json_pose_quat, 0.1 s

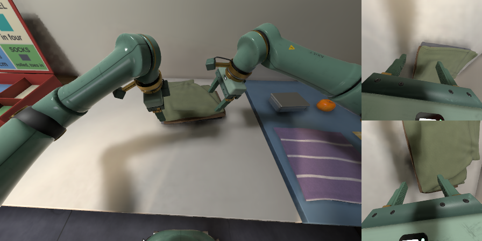R 581 -129 130, 19 26 -95, 96 17 24, 77. L 534 70 129, 25 -9 -97, 96 15 23, 77. Base. Head 0 50. Camera 207 0 448, 64 0 -76, 0 -100 0
{"right": {"position": [0.581, -0.129, 0.130], "rotation": [0.010, -0.622, -0.766, -0.164], "gripper": 0.077}, "left": {"position": [0.534, 0.070, 0.129], "rotation": [0.122, 0.651, 0.748, 0.049], "gripper": 0.077}, "base": [0.000, 0.000, 0.000], "head": [0.000, 0.870]}

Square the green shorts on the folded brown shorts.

{"right": {"position": [0.581, -0.129, 0.129]}, "left": {"position": [0.535, 0.070, 0.128], "rotation": [0.120, 0.650, 0.749, 0.049]}}
